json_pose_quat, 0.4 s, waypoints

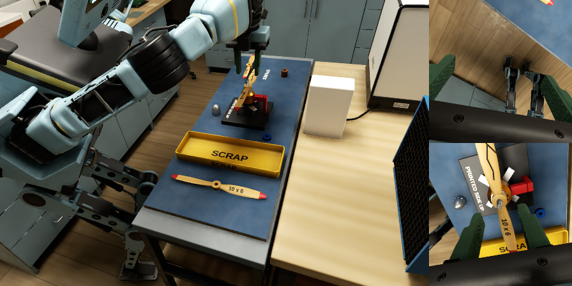R 580 0 177, 0 0 -100, 93 -37 1, 44. L 481 299 273, 0 0 -100, 0 -100 0, 110. Base. Camera 502 -753 577, -4 74 -67, 100 -2 -9
{"right": {"position": [0.580, 0.000, 0.177], "rotation": [0.003, 0.828, 0.561, 0.001], "gripper": 0.044}, "left": {"position": [0.481, 0.299, 0.273], "rotation": [0.000, -1.000, 0.000, 0.000], "gripper": 0.110}, "base": [0.000, 0.000, 0.000]}

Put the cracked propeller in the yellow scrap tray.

{"right": {"position": [0.580, 0.001, 0.127], "rotation": [0.002, 0.828, 0.561, 0.002]}, "left": {"position": [0.482, 0.298, 0.273]}}
